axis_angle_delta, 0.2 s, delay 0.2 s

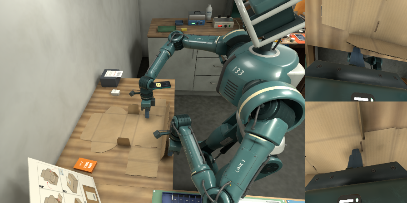R 485 -102 15, 2 14 -99, 0 -99 -14, 0. L 351 150 31, 19 0 -98, -4 -100 -1, 0. Base. Camera 357 690 798, 9 -76 -65, -100 -9 -4

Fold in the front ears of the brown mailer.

right position: -0.3 -0.2 -1.2; rotation: -0.30 0.94 0.16 0.7
left position: 6.8 -0.8 0.7; rotation: -0.71 0.39 -0.58 0.7
base: 0.0 0.0 0.0
